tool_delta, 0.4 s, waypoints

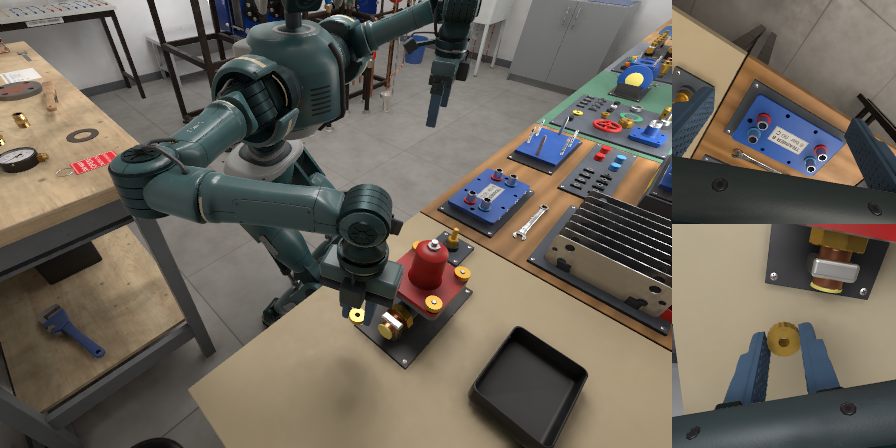R 40 481 317, 0 100 0, 92 -1 -39, 26. L 238 333 760, 0 100 0, 43 0 90, 110. Base. Camera 1354, 1 67 74, 100 -1 0

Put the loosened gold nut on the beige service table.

R474489550500500603474 L500499500
